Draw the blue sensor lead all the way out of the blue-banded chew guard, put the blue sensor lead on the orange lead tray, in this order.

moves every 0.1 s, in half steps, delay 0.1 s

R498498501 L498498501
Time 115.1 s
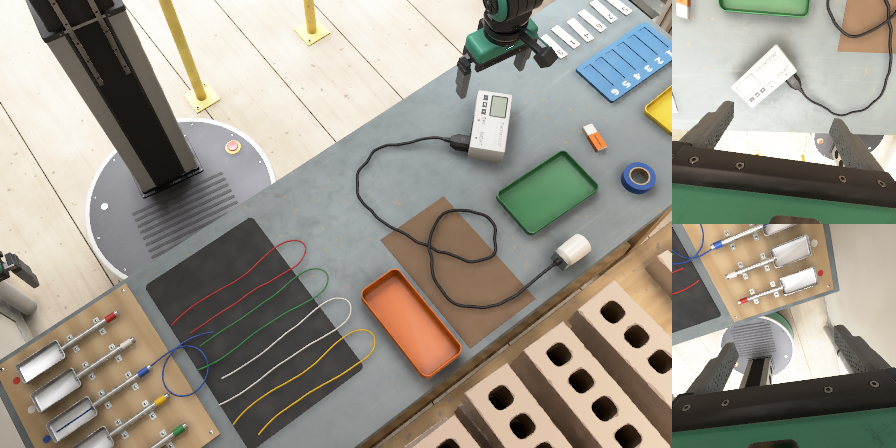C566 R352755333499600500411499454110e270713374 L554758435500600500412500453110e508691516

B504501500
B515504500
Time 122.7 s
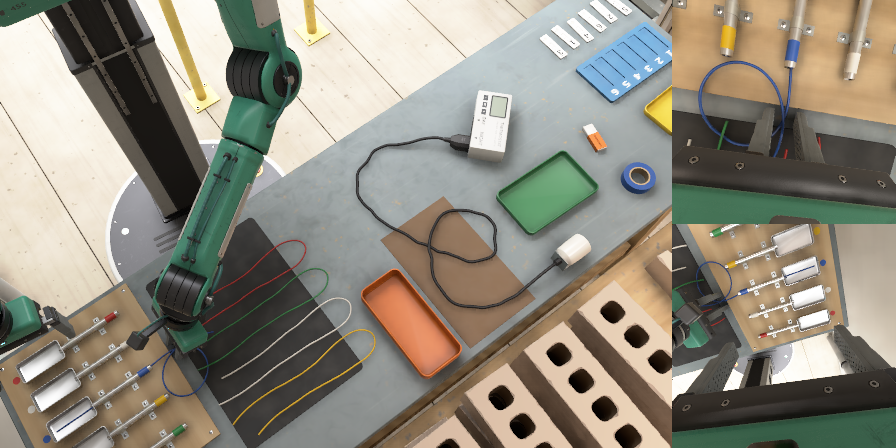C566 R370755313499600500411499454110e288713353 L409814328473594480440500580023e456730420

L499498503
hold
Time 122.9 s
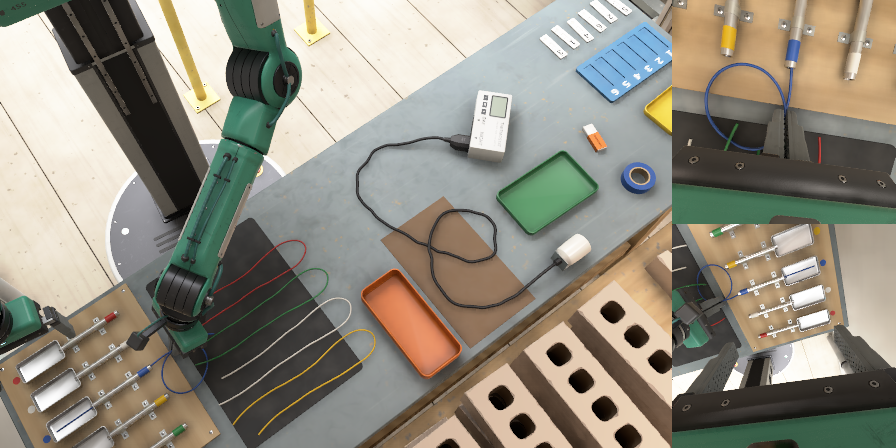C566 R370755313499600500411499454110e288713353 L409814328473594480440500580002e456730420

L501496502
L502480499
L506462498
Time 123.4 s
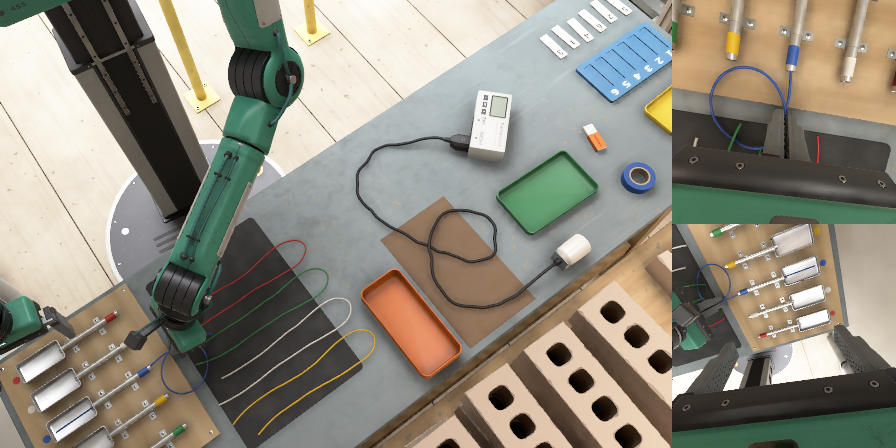C566 R370755313499600500411499454110e288713353 L409810328473594480440500580002e458730421

L512430493
L513432495
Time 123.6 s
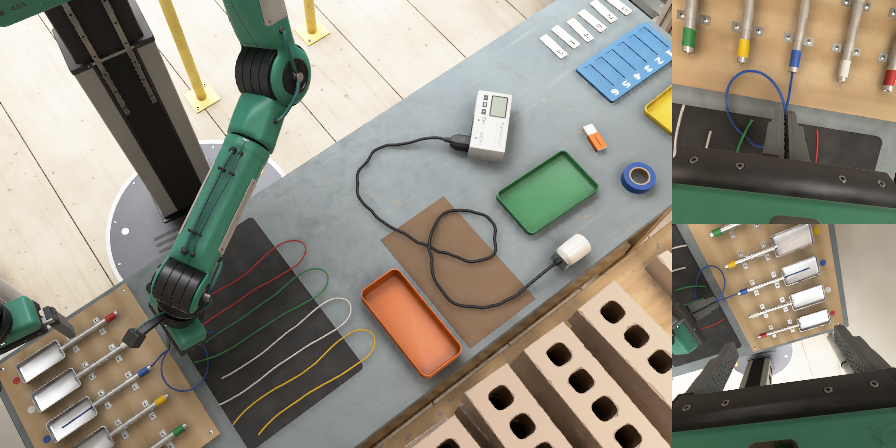C566 R370755313499600500411499454110e288713353 L411803327473594480440500580002e461729421

L526436505502496499500
L539440517503490497500
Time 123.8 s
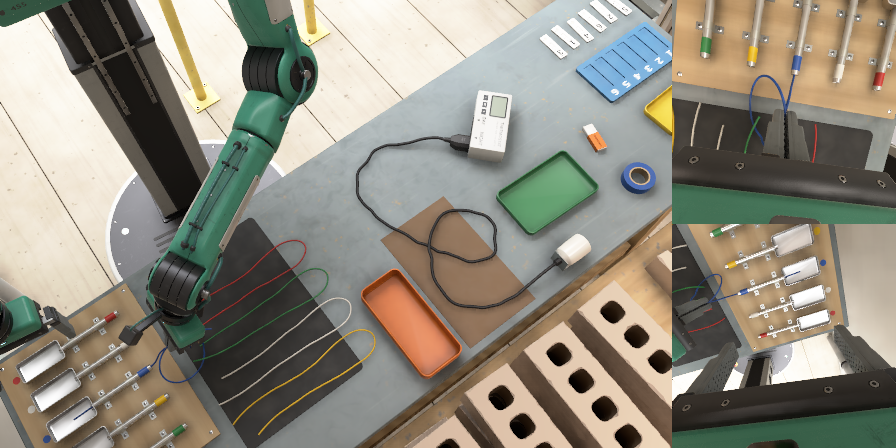C566 R370755313499600500411499454110e288713353 L412796326473594480440500580002e464728421

L555452534505486496500
L562466547505482496500
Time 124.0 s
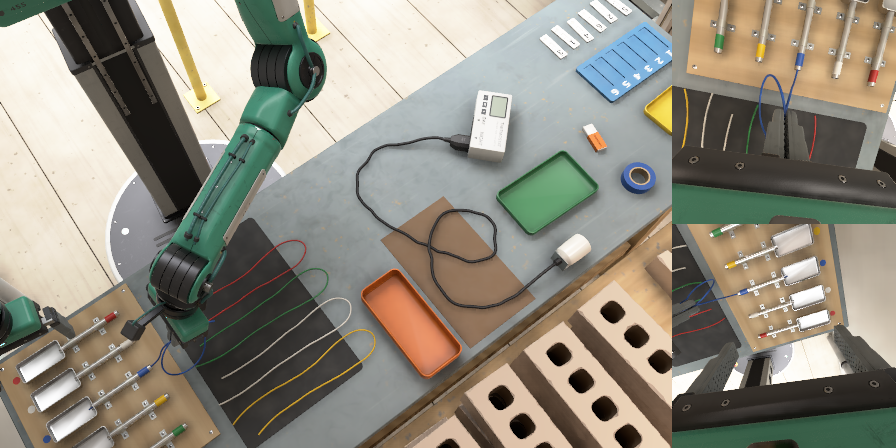C566 R370755313499600500411499454110e288713353 L416790327475595480438500578002e468728423

L565472549506480493500
L567472549506480493500
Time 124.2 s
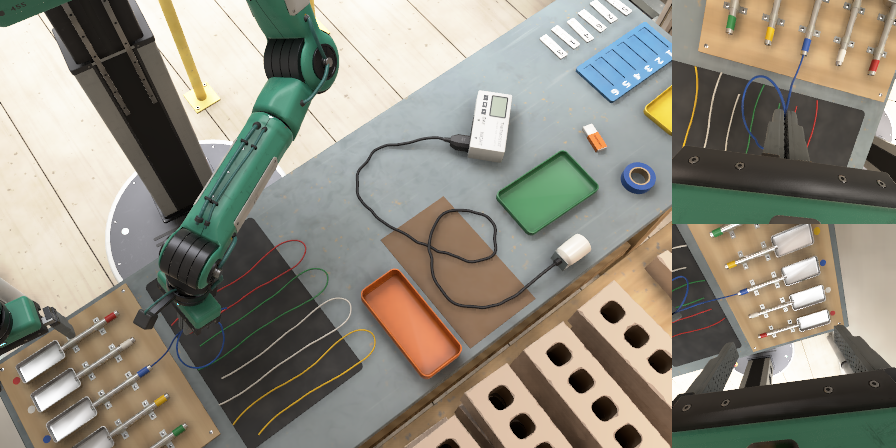C566 R370755313499600500411499454110e288713353 L422786332478595480433500574002e473729428

L567470549506478493500
L567470549509476494500
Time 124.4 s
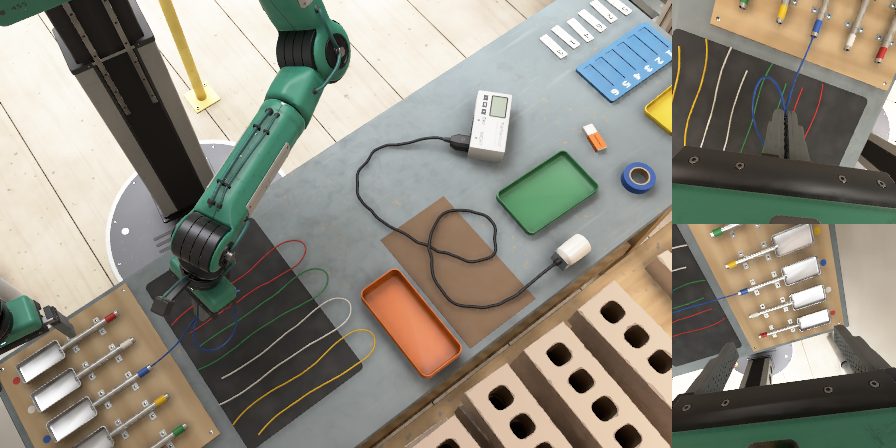C566 R370755313499600500411499454110e288713353 L429783337482596480427500569002e477730432

L565462545509472494500
L565456539507466495500
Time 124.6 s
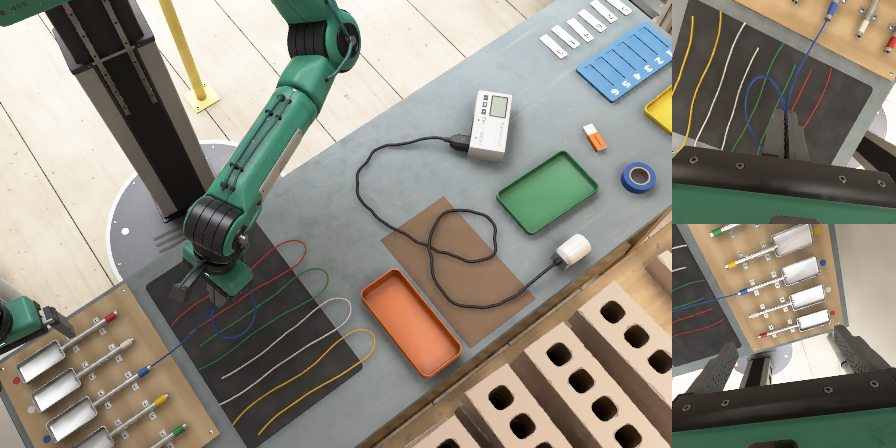C566 R370755313499600500411499454110e288713353 L436780342485597482421500562002e482730437

L556456532507462495500
L548456524507462497500
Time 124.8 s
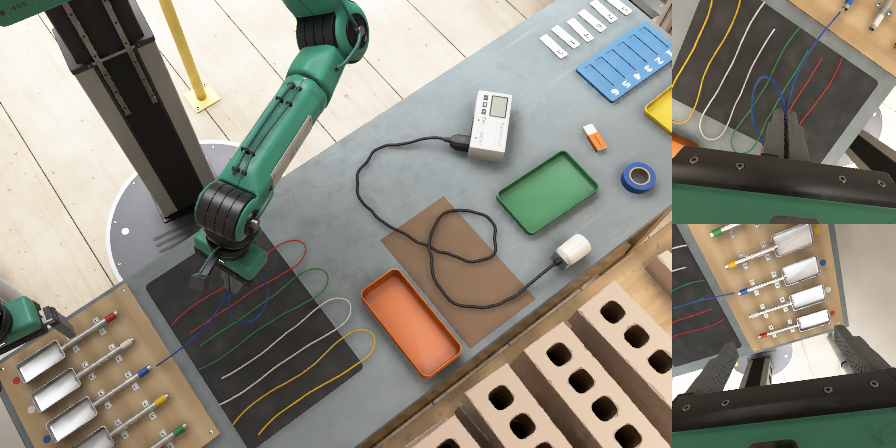C566 R370755313499600500411499454110e288713353 L443775346489598482414500552002e485729441

L543454517506462498500
L541454516506460498500
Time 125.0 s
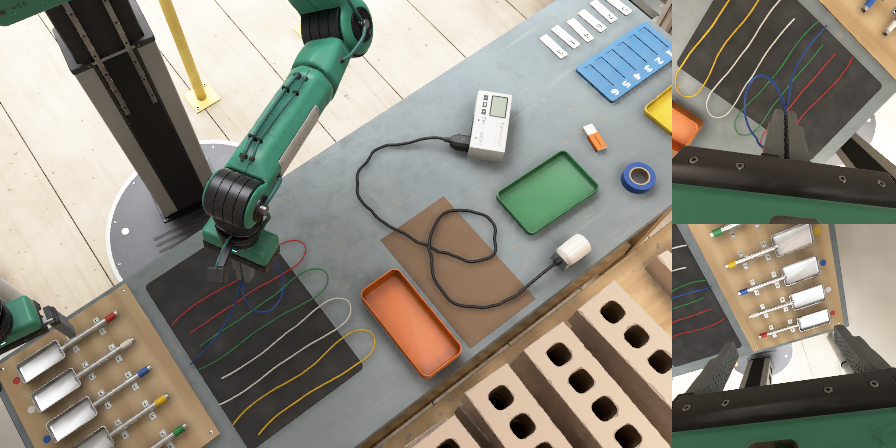C566 R370755313499600500411499454110e288713353 L448770349493598484408500539002e486729443

L538456515506460498500
L538456515506462500500
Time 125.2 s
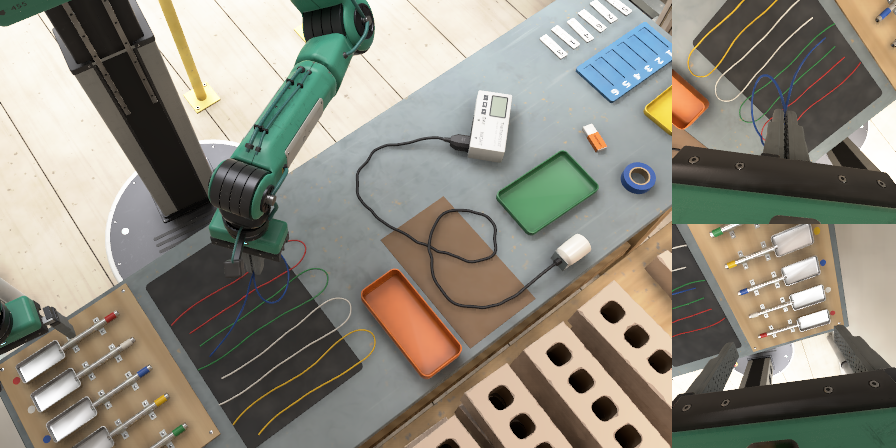C566 R370755313499600500411499454110e288713353 L453765350496599484403500525002e487729444

L539456517506462500500
L541458516504462500500
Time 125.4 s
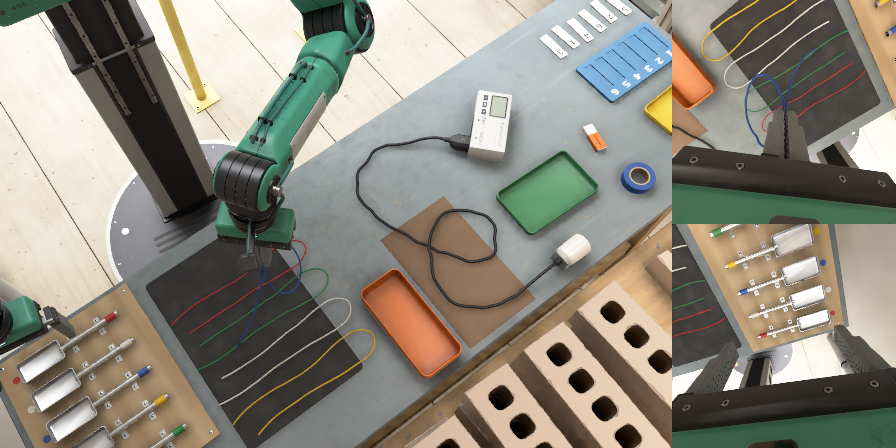C566 R370755313499600500411499454110e288713353 L457761351498599486401500510002e487729444

L542462518504462500500
L544466519504462500500
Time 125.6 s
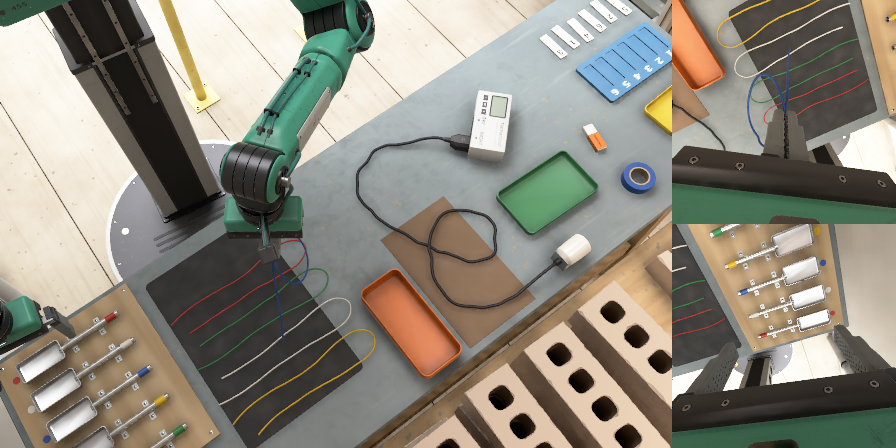C566 R370755313499600500411499454110e288713353 L461756353500599488400499496002e487729445

L546470518504460499500
L549474519504460499500
